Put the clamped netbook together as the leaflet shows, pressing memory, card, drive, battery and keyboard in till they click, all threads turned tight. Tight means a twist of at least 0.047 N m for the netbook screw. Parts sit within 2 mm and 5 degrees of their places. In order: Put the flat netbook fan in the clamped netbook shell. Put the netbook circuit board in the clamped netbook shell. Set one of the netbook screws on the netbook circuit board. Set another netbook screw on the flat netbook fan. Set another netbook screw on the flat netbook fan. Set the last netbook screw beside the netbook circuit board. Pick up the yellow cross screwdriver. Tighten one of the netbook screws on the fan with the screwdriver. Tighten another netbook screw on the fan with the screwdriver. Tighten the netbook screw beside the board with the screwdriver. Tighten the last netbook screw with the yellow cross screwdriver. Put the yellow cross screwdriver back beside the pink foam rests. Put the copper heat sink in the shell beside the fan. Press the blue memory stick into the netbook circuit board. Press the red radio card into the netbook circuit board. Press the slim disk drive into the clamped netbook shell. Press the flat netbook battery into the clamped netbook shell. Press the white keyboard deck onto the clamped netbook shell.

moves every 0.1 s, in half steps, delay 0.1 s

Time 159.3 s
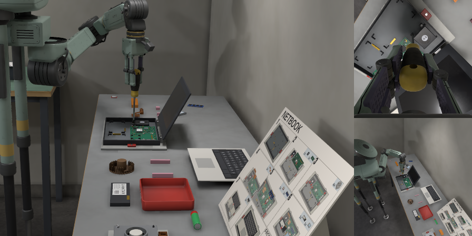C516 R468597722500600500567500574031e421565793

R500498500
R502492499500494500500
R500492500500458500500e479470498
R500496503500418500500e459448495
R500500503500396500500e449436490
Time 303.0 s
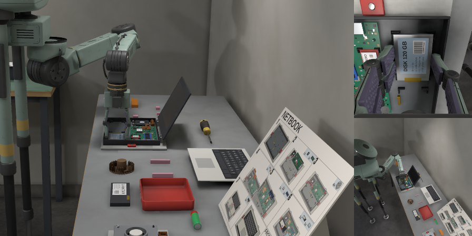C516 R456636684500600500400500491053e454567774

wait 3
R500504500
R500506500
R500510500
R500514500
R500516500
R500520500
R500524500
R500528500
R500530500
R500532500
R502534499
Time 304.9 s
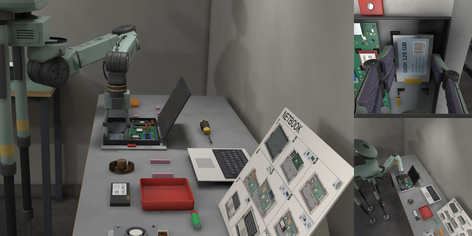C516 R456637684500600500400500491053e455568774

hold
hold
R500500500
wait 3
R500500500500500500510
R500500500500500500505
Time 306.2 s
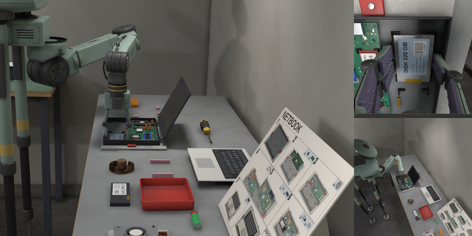C516 R457637684500600500400500491058e455568774

R507446495
R525438480
R546446462
R571464442e544478441
R586480431e552484428
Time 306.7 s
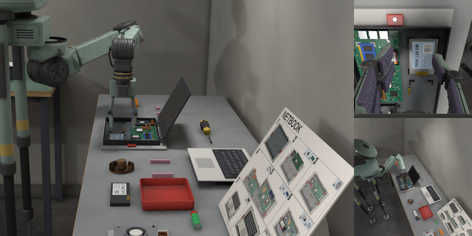C516 R464624678500600500400500491058e457564770

R589488429e551492427
R584490432e546498430
R568492447e534500444
R549496462e522500459
R526498481
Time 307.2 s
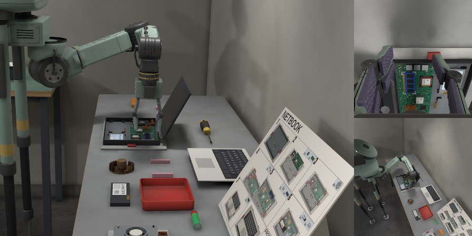C516 R484621662499600500400499491058e469562752

hold
hold
hold
hold
B498497500
B493493500
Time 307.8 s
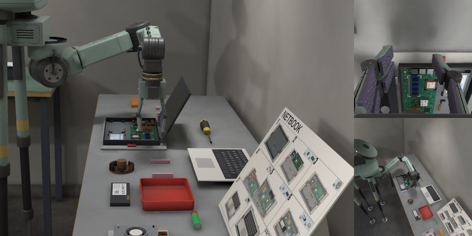C516 R486621660500600500400500491058e471562749

B488487500
B484482500
B480477500
B476473500
B472469500
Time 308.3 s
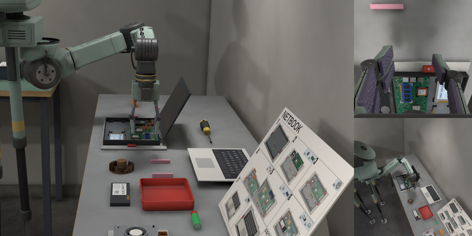C516 R480621652500600500400500491058e465562741

B468464500
B466462500
B464459500
B463458500
B462457499
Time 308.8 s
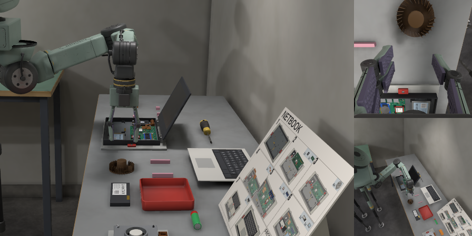C516 R465621632500600500400500491058e450562720

B462457499
B462457500
B462458500
B464460500
B466462500
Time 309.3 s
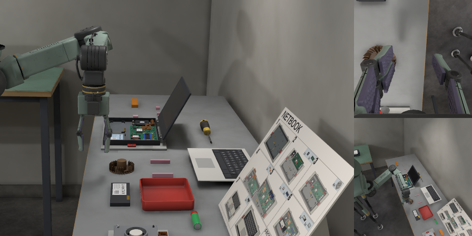C516 R447621606500600500400500491058e431562695

B469464500
B472468500
B475472500
B479476500
B483481500
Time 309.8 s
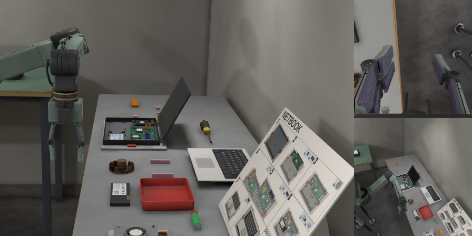C516 R432621587500600500400500491058e417562676

B488487500
B492491500
hold
hold
hold
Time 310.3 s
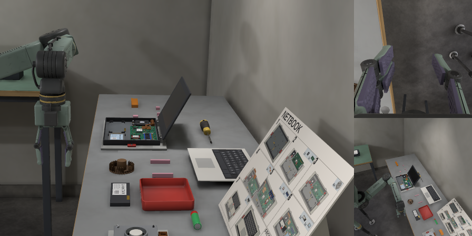C516 R427621579500600500400500491058e412562668

hold
hold
R525502497500500500504
R553504494
R577508491
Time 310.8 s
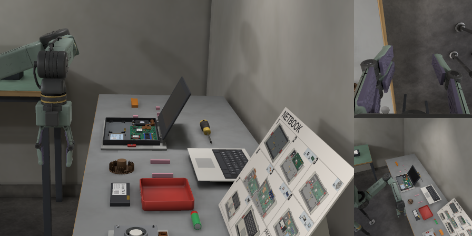C516 R429621579500600500400500491058e412562668

R593508490e518512467
R605508489e519510462
R608508489e520512456
R599508491500498497500e521516453
R585508491e517514458
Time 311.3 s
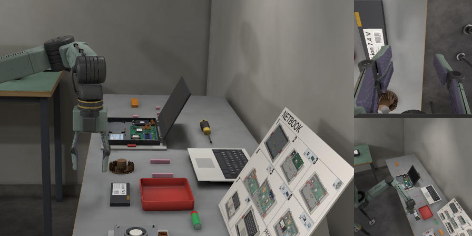C516 R454623577499600500400499491062e417566659

R566512492e513512466
R550518494e510514476
R531528495499500498500e507516485
R516530498
R507522500
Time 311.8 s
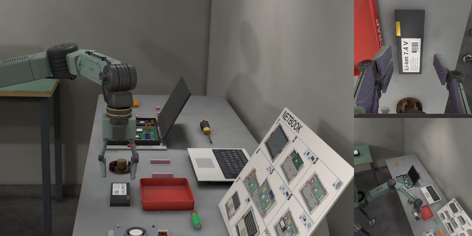C516 R470627575500600500401500490062e421570651

hold
hold
hold
R499518498
R499534498
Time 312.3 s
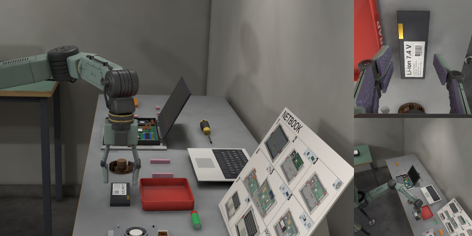C516 R471630575500600500401500490062e421572651

R499540498
R500534500
R500520500
hold
hold
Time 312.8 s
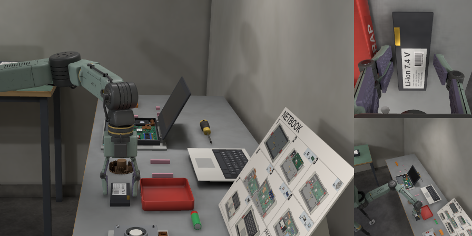C516 R471638575500600500401500490062e422576651

hold
R500500500500500500479
hold
hold
hold
hold
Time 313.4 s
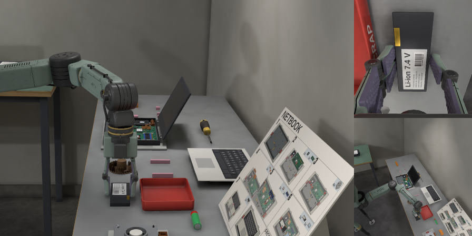C516 R471638575500600500401500490050e422576651

hold
hold
hold
hold
hold
R500472500e498478497
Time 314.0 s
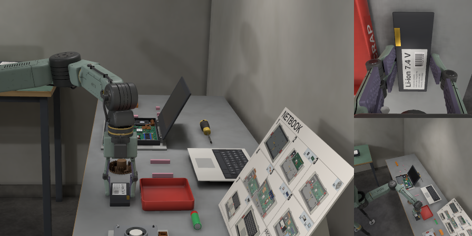C516 R471638575500600500401500490049e422576651

R500442503
R497426520
R494432543
R491454573e478474558
R489480594e468484579
